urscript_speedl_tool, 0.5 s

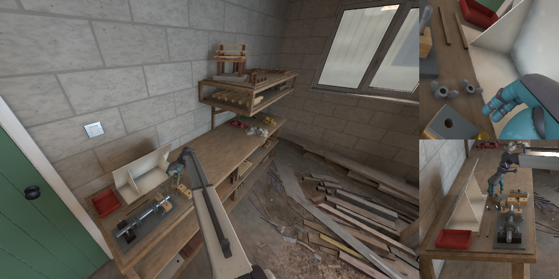R -257 807 789, -2 100 1, -100 -2 -7, 58, tips 15 8 122, 24 81 123, 6 81 123, -8 29 68, -18 32 61. Base. Camera 1685, 0 53 85, 100 0 0

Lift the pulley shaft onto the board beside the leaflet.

speedl(in_tool([0.127, 0.064, -0.078, 0.01, -0.03, 0.36]), a=5)
rq_move(99)
set_thumb([0.001, 0.006, 0.000])
set_index([0.000, 0.000, 0.000])
set_middle([0.000, 0.000, 0.000])
set_ring([0.000, 0.006, 0.014])
set_little([-0.001, 0.002, 0.006])
set_base([0.000, 0.000, 0.000])
